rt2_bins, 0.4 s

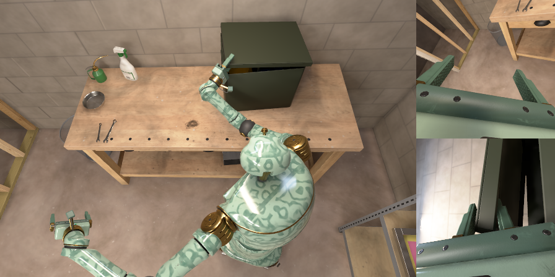R 584 -366 422, 10 -94 34, 5 -33 -94, 33. L 515 643 321, 84 0 -54, -38 -71 -59, 110. Camera -69 326 1327, 39 -29 -87, -68 -73 -6

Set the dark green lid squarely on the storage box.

0 126 141 121 127 128 129 202 128 128 128 128 128 128 0
